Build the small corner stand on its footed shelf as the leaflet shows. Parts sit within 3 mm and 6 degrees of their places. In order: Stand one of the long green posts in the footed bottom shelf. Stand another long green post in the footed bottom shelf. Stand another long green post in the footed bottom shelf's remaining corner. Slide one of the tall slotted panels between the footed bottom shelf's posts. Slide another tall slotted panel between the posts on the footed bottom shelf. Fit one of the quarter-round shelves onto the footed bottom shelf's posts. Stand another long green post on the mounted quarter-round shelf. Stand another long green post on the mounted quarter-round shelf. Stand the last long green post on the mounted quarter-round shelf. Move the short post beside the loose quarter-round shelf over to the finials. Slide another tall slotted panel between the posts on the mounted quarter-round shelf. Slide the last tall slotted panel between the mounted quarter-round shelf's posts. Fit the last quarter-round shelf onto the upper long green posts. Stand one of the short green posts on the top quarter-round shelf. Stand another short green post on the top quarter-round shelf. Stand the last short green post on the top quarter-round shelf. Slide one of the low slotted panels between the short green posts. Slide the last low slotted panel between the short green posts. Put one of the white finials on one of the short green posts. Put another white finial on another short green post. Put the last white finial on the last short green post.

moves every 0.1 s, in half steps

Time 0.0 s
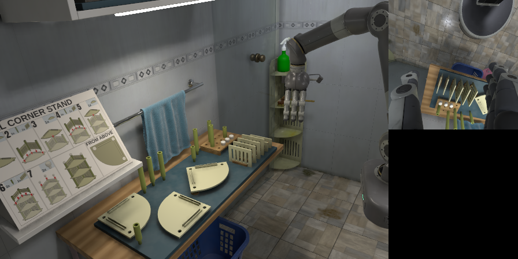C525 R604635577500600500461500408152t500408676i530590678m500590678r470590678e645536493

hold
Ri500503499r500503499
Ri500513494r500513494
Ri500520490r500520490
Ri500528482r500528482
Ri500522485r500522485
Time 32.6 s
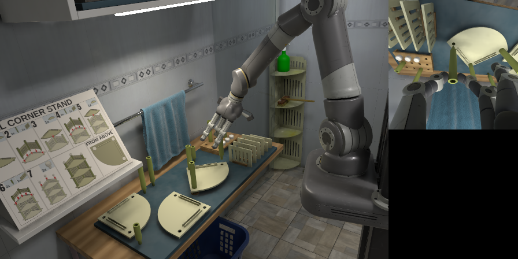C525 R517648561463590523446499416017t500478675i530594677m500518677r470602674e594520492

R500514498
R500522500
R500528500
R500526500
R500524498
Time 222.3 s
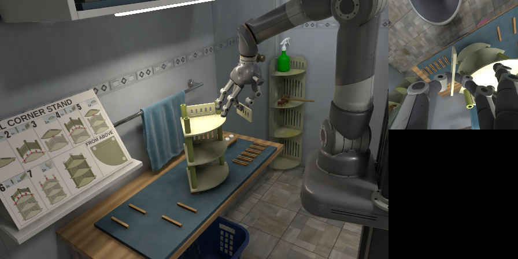C525 R540611539491599514406496467000t500487675i530598675m500510677r470595676e598517451

R396470499500514502500
R398470499500514502500
R398472501500514504500
R396474501500514504500
R394480501500512502500e479520624
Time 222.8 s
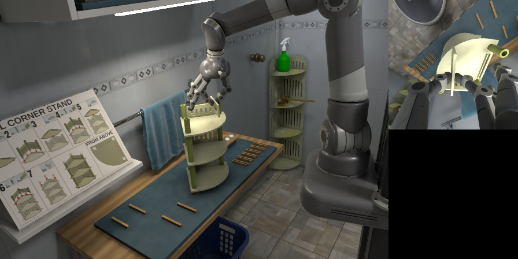C525 R509602539492599515402494481000t500487675i530598675m500510677r470595676e597517477

R398492501500510502500e464528618
R414514502500506502500
R434530498500504502500
R466526499
R492514501
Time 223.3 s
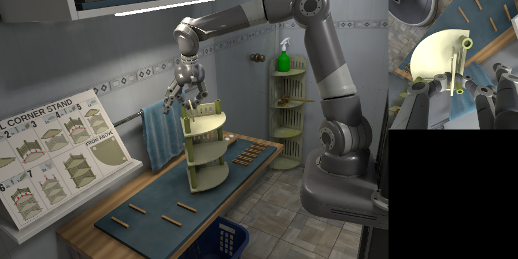C525 R488605539493599515401494488000t500487675i530598675m500510677r470595676e587524499

hold
hold
hold
hold
hold
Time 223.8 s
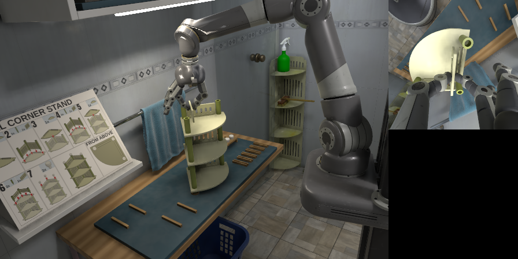C525 R489606539492598515401494487000t500487675i530598675m500510677r470595676e588524499

hold
R490502499500500502500
R478500496
R474500496
R476500496502500502500
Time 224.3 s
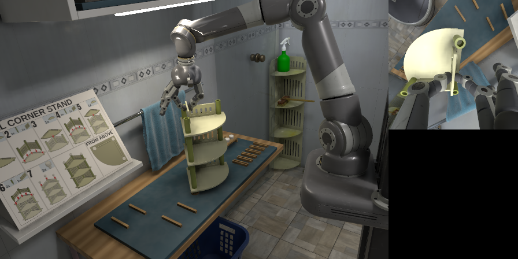C525 R485606539491598515401493487000t500487675i530598675m500510677r470595676e585525500

R484504497
R490508499
R494516501
R498520500
R502522500
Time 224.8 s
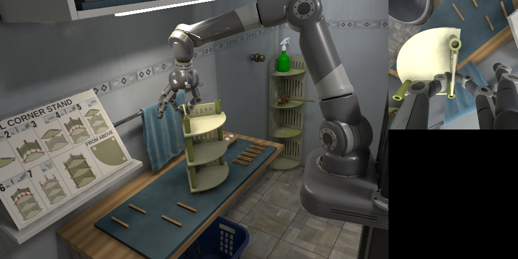C525 R482610539490598516401492487000t500487675i530598675m500510677r470595676e583526502

R502520500
R500516500
R500512500
R500508500
hold
